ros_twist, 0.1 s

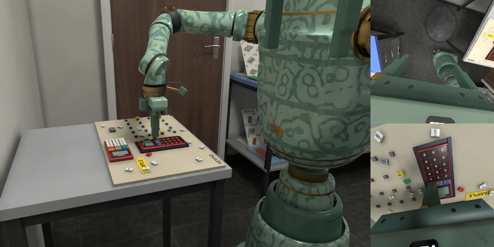R 480 -170 44, 0 0 -100, 1 100 0, 0. L 431 345 349, 0 0 -100, 0 -100 0, 110. Base. Camera 720 652 372, -36 -87 -33, -93 38 2

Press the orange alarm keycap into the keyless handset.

right_twist: {linear: {x: 0.001, y: 0.000, z: -0.051}, angular: {x: 0.00, y: 0.00, z: 0.00}}
right_gripper: {position: 0.000}
left_twist: {linear: {x: 0.000, y: 0.000, z: 0.000}, angular: {x: 0.00, y: 0.00, z: 0.00}}
left_gripper: {position: 0.110}
cmd_vel: {linear: {x: 0.000, y: 0.000}, angular: {z: 0.00}}
